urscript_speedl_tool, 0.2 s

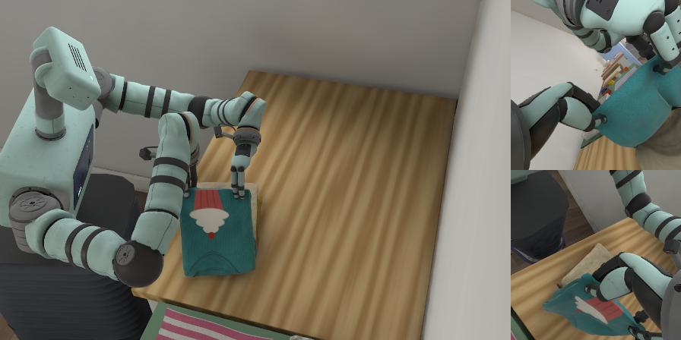R -230 1016 915, -4 89 -45, 8 46 89, 4, tips 14 33 104, 16 49 105, 4 49 105. L -109 1016 905, -4 86 -51, 7 51 85, 2, tips 14 -33 104, 18 -47 105, 5 -47 106. Base. Camera 1211, -5 72 69, 100 7 0

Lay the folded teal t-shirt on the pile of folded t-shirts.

speedl(in_tool([0.003, 0.094, 0.025, 0.26, -0.01, 0.01]), a=5) # right
rq_move(255) # right
set_thumb([0.000, 0.000, 0.000]) # right
set_index([0.000, 0.000, 0.000]) # right
set_middle([0.000, 0.000, 0.000]) # right
speedl(in_tool([0.001, 0.092, 0.019, 0.20, -0.02, 0.01]), a=5) # left
rq_move(255) # left
set_thumb([0.000, 0.000, 0.000]) # left
set_index([0.000, 0.000, 0.000]) # left
set_middle([0.000, 0.000, 0.000]) # left
set_base([0.000, 0.000, 0.00])
